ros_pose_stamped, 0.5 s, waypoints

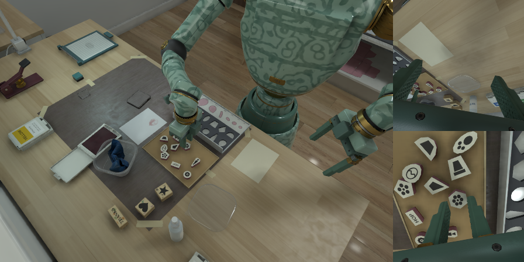R 520 -186 44, 1 0 -100, -99 13 -1, 26. L 467 196 177, 21 -36 -91, 86 50 0, 100. Base. Camera 951 60 753, -54 -26 -80, -46 89 2
right_pose: {position: {x: 0.5201, y: -0.1864, z: 0.0444}, orientation: {x: -0.658, y: 0.753, z: -0.003, w: 0.005}}
right_gripper: {position: 0.0260}
left_pose: {position: {x: 0.4666, y: 0.1961, z: 0.1771}, orientation: {x: 0.488, y: 0.847, z: -0.105, w: 0.183}}
left_gripper: {position: 0.1002}
base: {forward: 0.0000, left: 0.0000, turn_left: 0.000}

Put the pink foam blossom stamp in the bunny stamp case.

right_pose: {position: {x: 0.5212, y: -0.1860, z: 0.0289}, orientation: {x: -0.657, y: 0.754, z: -0.004, w: 0.006}}
right_gripper: {position: 0.0350}
left_pose: {position: {x: 0.4668, y: 0.1961, z: 0.1769}, orientation: {x: 0.488, y: 0.847, z: -0.105, w: 0.183}}
base: {forward: 0.0000, left: -0.0001, turn_left: 0.000}
